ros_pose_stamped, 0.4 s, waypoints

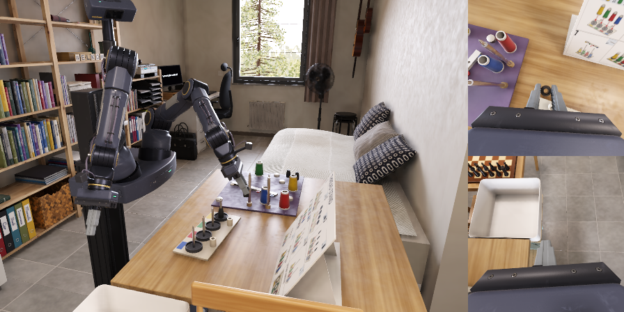R 226 -543 955, 6 -53 -85, -99 -10 0, 0. L 597 -151 966, 46 8 -88, 17 -99 0, 21. Base. Camera 865 -1249 1465, -26 91 -31, 96 28 0
right_pose: {position: {x: 0.2264, y: -0.5431, z: 0.9545}, orientation: {x: 0.714, y: -0.643, z: 0.206, w: 0.186}}
right_gripper: {position: 0.0000}
left_pose: {position: {x: 0.5966, y: -0.1506, z: 0.9658}, orientation: {x: -0.966, y: -0.082, z: -0.242, w: 0.022}}
left_gripper: {position: 0.0205}
base: {forward: 0.0000, left: 0.0000, turn_left: 0.000}

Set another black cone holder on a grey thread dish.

right_pose: {position: {x: 0.2266, y: -0.5430, z: 0.9547}, orientation: {x: 0.714, y: -0.643, z: 0.206, w: 0.186}}
right_gripper: {position: 0.0003}
left_pose: {position: {x: 0.4879, y: -0.2198, z: 0.9465}, orientation: {x: -0.967, y: -0.083, z: -0.241, w: 0.021}}
left_gripper: {position: 0.0093}
base: {forward: 0.0000, left: 0.0001, turn_left: 0.000}
